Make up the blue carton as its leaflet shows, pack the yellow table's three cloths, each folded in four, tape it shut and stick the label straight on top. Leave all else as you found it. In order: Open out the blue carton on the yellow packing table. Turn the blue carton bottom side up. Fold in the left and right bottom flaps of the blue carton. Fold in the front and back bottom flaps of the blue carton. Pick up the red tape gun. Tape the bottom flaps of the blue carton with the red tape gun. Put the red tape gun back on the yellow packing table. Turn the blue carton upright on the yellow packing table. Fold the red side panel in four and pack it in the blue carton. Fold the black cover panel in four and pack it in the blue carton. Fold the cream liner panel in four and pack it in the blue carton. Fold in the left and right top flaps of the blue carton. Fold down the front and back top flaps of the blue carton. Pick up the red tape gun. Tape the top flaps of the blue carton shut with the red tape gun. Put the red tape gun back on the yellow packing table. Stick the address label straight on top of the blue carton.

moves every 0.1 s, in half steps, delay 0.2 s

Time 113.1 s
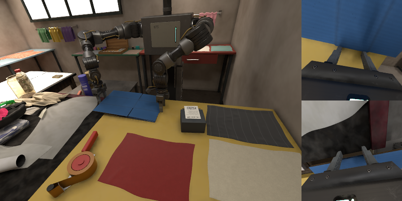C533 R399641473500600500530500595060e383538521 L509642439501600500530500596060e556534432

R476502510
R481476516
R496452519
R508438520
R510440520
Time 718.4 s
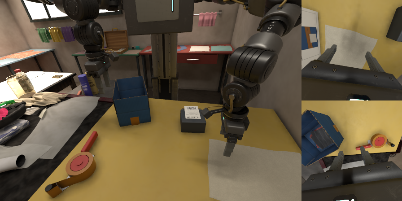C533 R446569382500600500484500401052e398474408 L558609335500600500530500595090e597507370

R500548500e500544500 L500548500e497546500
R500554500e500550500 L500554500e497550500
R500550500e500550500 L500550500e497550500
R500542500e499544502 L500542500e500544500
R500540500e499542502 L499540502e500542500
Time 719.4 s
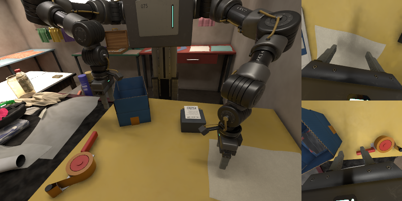C533 R446589382500600500484500401052e398493408 L558629335500600500530500595090e597527370

L500500503
hold
hold
L500520500
L500540500
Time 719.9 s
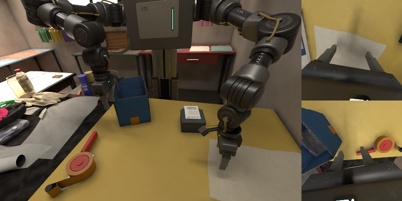C533 R446589382500600500484500401052e398493408 L559629335500600500530500595090e597526370

L500552503501500498500
L499548502
L500532500
hold
hold
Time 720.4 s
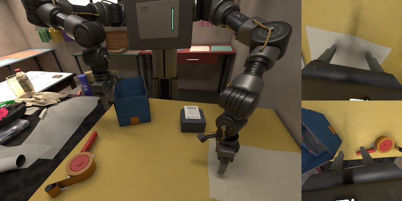C533 R446589382500600500484500401052e398493408 L558640335500600501530499595090e592534371

hold
hold
hold
L497498500
hold
hold
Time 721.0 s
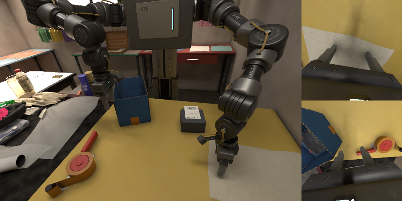C533 R446589382500600500484500401052e398493408 L558640335500600500530500596090e593534371

hold
L500502500
L500506500
L502508501
L502508501
L500508500
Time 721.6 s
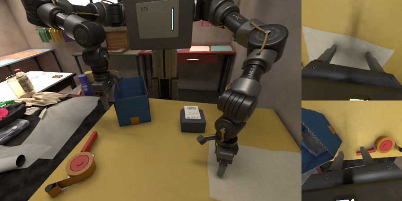C533 R446589382500600500484500401052e398493408 L558640335500600500530500595090e592534371

L500506500
L500506500
hold
L499506502
hold
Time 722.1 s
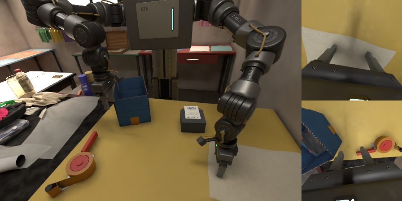C533 R446589382500600500484500401052e398493408 L558641335500600500530500596090e592535371

hold
L500504500
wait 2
L490504503500498500500
L475504507
L460504511
L455504512
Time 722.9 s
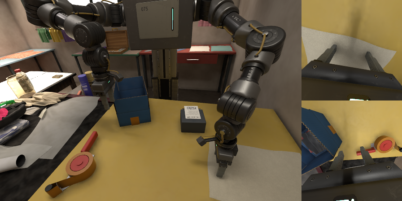C533 R446589382500600500484500401052e398493408 L557641335500600500529500596090e590535371

L455504512500498503500
L455504512
L455504512
L455504512500498503500
L455504512
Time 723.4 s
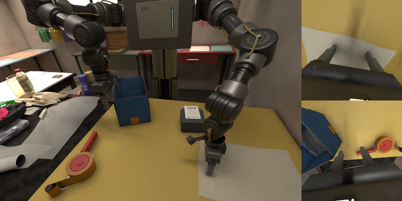C533 R446589382500600500484500401052e398493408 L547641338499600500528500596090e584537370

L456502513
L455502512
L456502510500498503500
L455504512
L456502513
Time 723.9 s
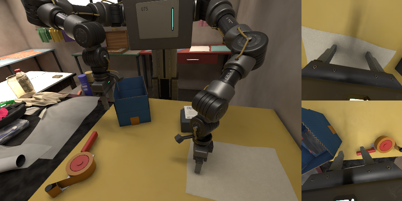C533 R446589382500600500484500401052e398493408 L536641340498600501527500596090e577538371

L463502510
hold
hold
hold
L497502500500498503500
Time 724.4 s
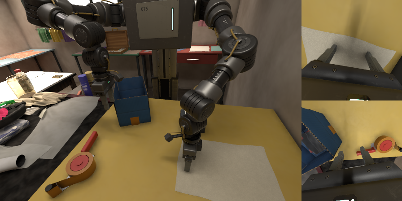C533 R446589382500600500484500401052e398493408 L528641342498600501526500596090e572539371

L483502503
L467502506501498506500
L454502509501498506500
L454502509501496506500
L454500509501496506500
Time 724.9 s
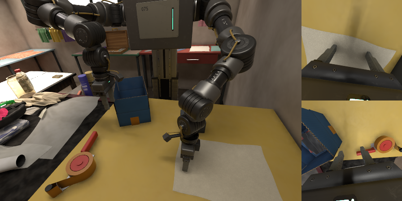C533 R446589382500600500484500401052e398493408 L524641343495600501525500597090e569540371

L455500507500496507500
L454500509500498507500
L457500509501498506500
L455500507503496507500
L455498507501496506500
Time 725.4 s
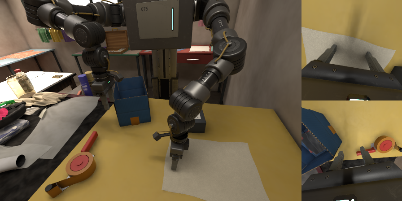C533 R446589382500600500484500401052e398493408 L513641345490600502522500597090e563541373

L455498507501496506500
L457498509501498506500
L457498509500498507500
L455500507500498507500
L455502507501496506500
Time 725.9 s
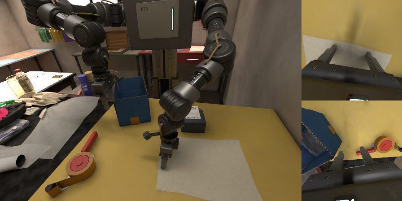C533 R446589382500600500484500401052e398493408 L501641347485599503520500598090e556543375

L457504509501496506500
L457504509501496506500
L457504509501498506500
L454500509501498506500
L460498508501498506500
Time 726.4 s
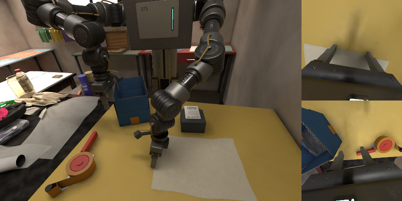C533 R446589382500600500484500401052e398493408 L490641349480598503517500599090e547544378

L475498504
L490498500
hold
hold
hold
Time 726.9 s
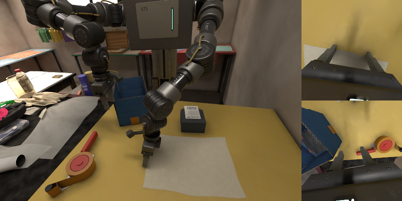C533 R446589382500600500484500401052e398493408 L483641350477597504516500599090e543544379

L504482501498500499500
R502502501 L510464500498500496500
R504502501501500498500 L516456499
R509504501 L523462502499500494480
R513506499 L535464503499500494500
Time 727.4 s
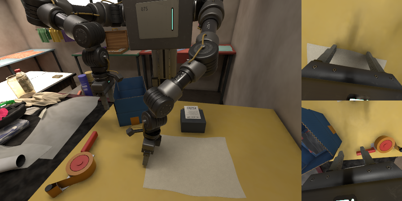C533 R446589382500600500484500401052e398493408 L485636350479598503516501599090e547541376

R518510496 L548468502500500493500
R523512495 L558472502
R529512494 L562472503501502496500
R529512494 L566474503499502494500
R529512494 L566474503500500493500
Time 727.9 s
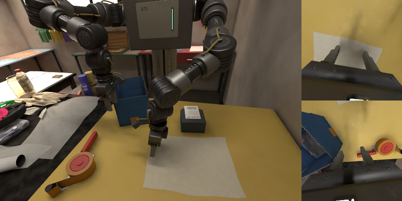C533 R450592381501600501484501401052e402496405 L495628351483599502516501599070e561537371

R526514494 L566474503500500493500e555476488
R527514493 L566474503499500494500
R527514493 L566474503499502494500
R529514494 L565476505500502493500
R529516494 L564476504e549476493
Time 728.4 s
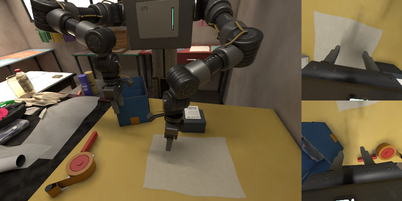C533 R457595380500600501484501401052e409499401 L513621352488599501516501599070e576532369

R532518493 L564482504499500494482e549466493
R535520493 L565488505e550470496
R537522492 L564494507501500496500
R540526492498502499500 L564500507
R543528491 L563504505500502497500
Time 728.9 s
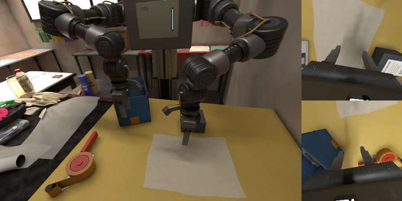C533 R466600378500600501484501401052e417503398 L529616353493600500517501599053e590526368

R543530491 L565506505500502497500
R541528490 L564506507501502496500
R541528490 L564506507
R543530491 L564506507500500497500
R543528491 L561506507500500497500
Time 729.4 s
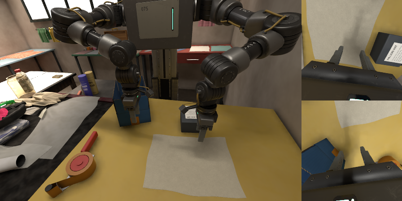C533 R477607376501600500483500401052e427509395 L545617354496600500518500598052e603525371

R545528493500502500500 L561504507500500497500
R543528491 L561504507500500497500
R543528491 L564506507500500497500
R543528491 L564506507500502497500
R540526492 L560506506500502497500e540490519
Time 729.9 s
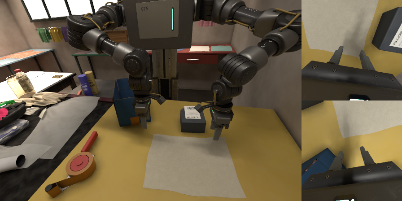C533 R488614373501600500483501402052e439516393 L561619356498600500518501598052e616525376

R525518496 L536502504500500497500
L513500502
hold
hold
hold
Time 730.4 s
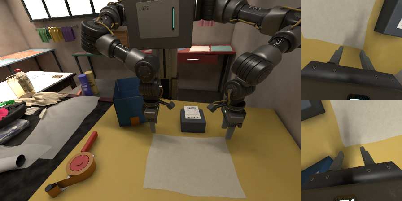C533 R495619372501600500483500402052e446519393 L572620357499600500519501598052e622524379

hold
hold
hold
R498500499
hold
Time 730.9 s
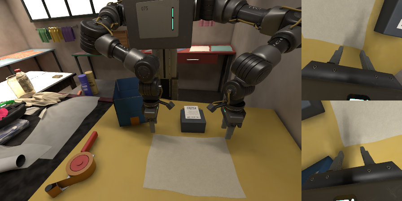C533 R494619372501600500483500402052e445519393 L571620357500600500519500598052e622524379

R502508501 L500506503
R503522502499498502500 L503522507500498500500
R506536502 L502534511500496500500
R506540502500498500500 L501538513500496500500
R506542502500496500500 L502540514500496500500
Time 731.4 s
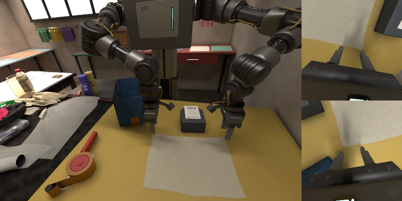C533 R494622372500600500483500401052e447522394 L572622358500600500518500598052e621526379

R503542502 L502540514500496500500
R504540501 L502540514500496500500
R502538501 L501538508
R503538500 L500538503
R503538500e513534509 L500538503
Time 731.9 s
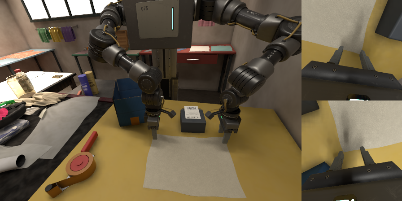C533 R496632372500600500485500401052e451529396 L572633361500600500514500599052e621533381

R500532500e509534509 L500530503
Re501522506 L500516503
R499504502 L500504500500500500500
hold
R500500500
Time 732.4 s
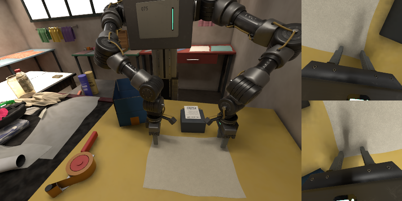C533 R496640372500600500485500401052e452535397 L572640362500600500514500599052e619536381

hold
R500504500 L498502499
R500508500 L500506500
R500508500 L499508502
R500508500 L500508500
L500508500
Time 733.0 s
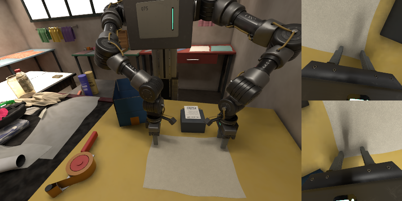C533 R496641372500600500485500401052e453536398 L572641362500600500514500599052e619537381

R499506502 L500506500
L500506500
R500506500
R500506500
hold
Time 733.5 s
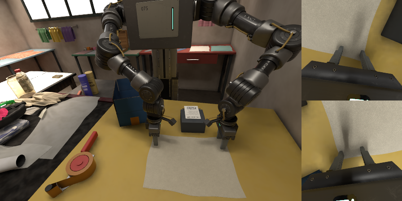C533 R496641372500600500485500401052e453536398 L572641362500600500514500599052e618537381

hold
R500506500500498500490 L500506500500500500490
R500506500500498500490 L500506500500500500490
R500504500 L500504500500500500490
R500504500499500502503
R498506499500500500494 L500506500500500500494
R500506500500500500490
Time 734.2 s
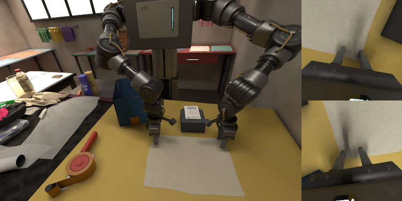C533 R496641373500600500486500401042e454536398 L572641362500600500514500599041e618537381

R499504502500500500490
hold
R498506499500500500503
L502504501
R500506500500500500490 L502504501500500500492
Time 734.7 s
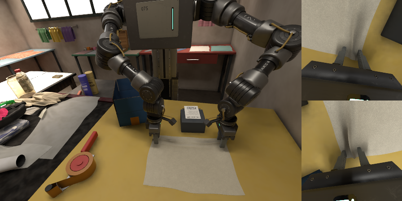C533 R496641373500600500486500401037e453536398 L572641362500600500514500599035e618537381

R498504499500500500490 L500506500
R498504499500500500490
R498506499
hold
hold
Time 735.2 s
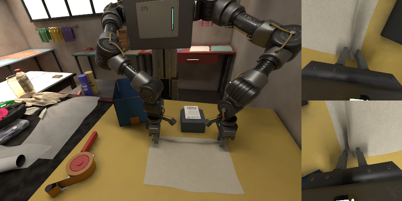C533 R496641373500600500486500401028e453536398 L572641362500600500514500599028e618537381

R500506500500500500493 L500506500500500500492
hold
R500506500500500500493
hold
hold
R498504499
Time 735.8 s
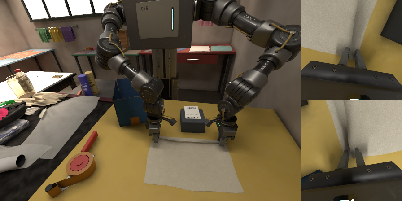C533 R496641373500600500486500401021e453536398 L572641362500600500514500599020e618537381

R498504499500500500491 L501506498500500500493
hold
R500506500500500500503
L502504501500500500504
L502506501
hold
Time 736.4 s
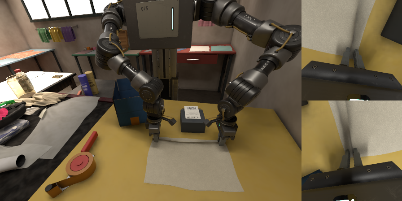C533 R496641373500600500486500401015e453536398 L572641362500600500514500599013e618537381

R500506500500500500492 L502506501500500500493
R500506500500500500492 L500506500500500500493
R500504500500500500492 L500506500500500500493
R500506500500500500504 L501506498500500500497
L503506500
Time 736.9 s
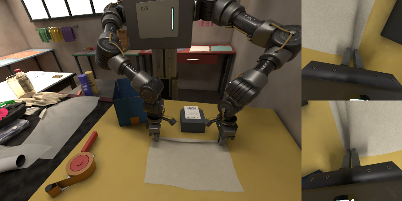C533 R496641373500600500486500401005e453536398 L572641362500600500514500599004e618537381

R500506500500500500497
hold
hold
R500504500502500501506
hold
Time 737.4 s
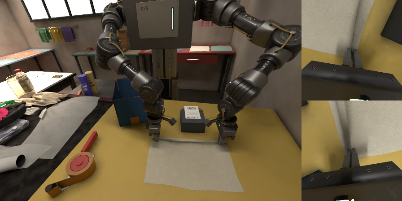C533 R496641372500600499486499401002e453536398 L572641362500600500514500599007e618537381

R500506500
hold
R499506502500500500495 L502506501500500500495
hold
hold
hold
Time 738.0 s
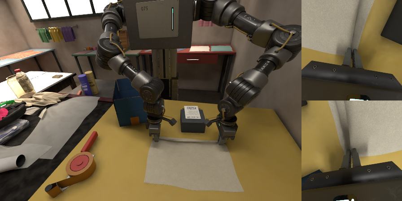C533 R496641373500600500485500401002e454536398 L572641362500600500514500599007e619537381

R500504500
hold
R500506500
hold
hold
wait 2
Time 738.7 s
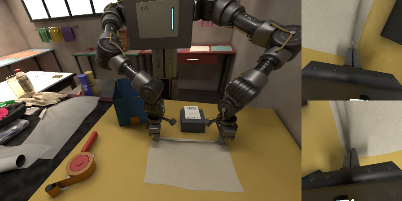C533 R496641373500600500485500401002e454536398 L572641362500600500514500599002e619537381

hold
R498488499 L501490498
R496472499 L500472497
R496460499 L497460498
R493456503 L493456500
R488456506 L489456502
R485456507500502500500 L484454501501502498500
R481456506500504500500 L481454499
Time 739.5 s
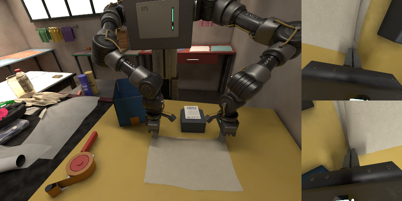C533 R495633373500600500485500401002e449530396 L571634361500600500514500599002e620533380

R480454508501504498500 L478456499503504500500
R479454509501504498500 L478456499502504501500
R480454510500504500500 L476454500500504500500
R480454510502504501500 L477454501500504500500e486460482
R480454510502504501500 L477454501500504500500e481450479
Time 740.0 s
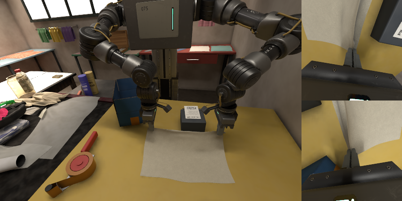C533 R490622375501600500483500402002e440522394 L566622361500600500517500599002e618527378

R480454510500504500500 L478454499500504500500e480450480
R479456512500504500500 L477454501501504498500e478452482
R481456513500504500500 L478454504501504498500e479458485
R481456516502504501500 L478454506500504500500e482454487
R480456518502504501500e477458501 L479456509500504500500e483454490
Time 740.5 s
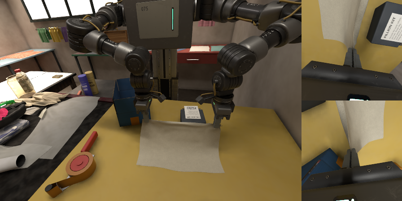C533 R485610377500600500479500402002e432514394 L560610361500600500520500598002e613515373

R480454518500504500500e480446500 L477456508500506500500e483456490
R480454520500504500500e478450504 L477456508e480454490
R480456520500504500500e475460507 L477456508502504501500e481450492
R480456518500504500500e475464507 L477454508502504501500e479452495
R482458519503504500500e480456508 L480456508500504500500
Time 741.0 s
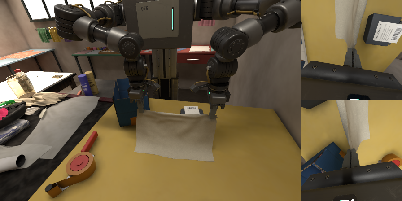C533 R480598382500600499476499403002e426503395 L555599363500600500524500597002e608503370

R482456519503504500500e481446509 L478456506500504500500
R480456520500504500500e482448512 L477456508500504500500e478460496
R480454520500504500500 L477454508500504500500e474452499
R482458519500504500500 L480458508501504498500e478458499
R487472511 L487472505e490472500
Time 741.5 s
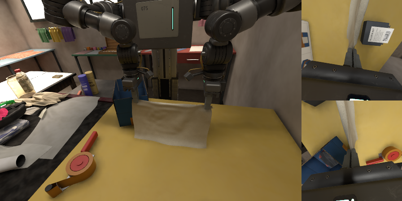C533 R475587387500600499472500404002e420491397 L549587365500600500527500596002e603492370

hold
hold
hold
hold
L499500502500502500500
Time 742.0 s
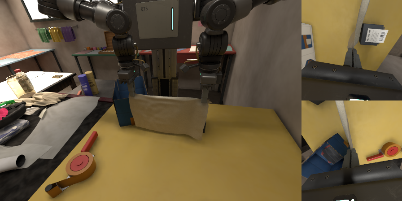C533 R473582388500600500471500404002e419488399 L547582366500600501529499596002e602489370

hold
R499500502
hold
hold
hold
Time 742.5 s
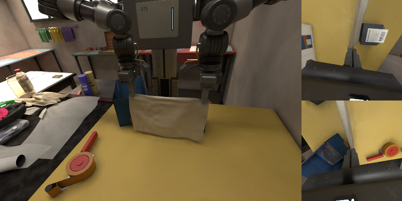C533 R473582389500600500471500404002e419488399 L547583366500600501529499596002e602489370

hold
hold
hold
hold
hold
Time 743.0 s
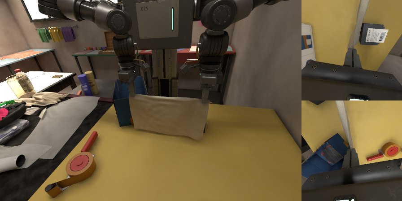C533 R473582389500600500471500404002e419488399 L547583366500600501529499596002e602489370

hold
hold
hold
hold
hold
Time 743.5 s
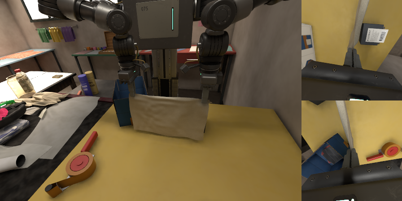C533 R473582388500600500471500404002e419488399 L547583366500600501529499596002e602489370

hold
hold
hold
hold
hold
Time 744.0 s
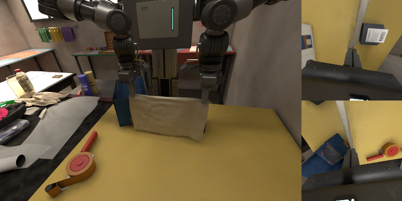C533 R473582388500600500471500404002e419488399 L547583366500600501529499596002e602489370

hold
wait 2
R500512500500502500500 L500512500
R500526500 L500524500
R500532497 L498532499497500500500
R497530493 L497528493497502500500
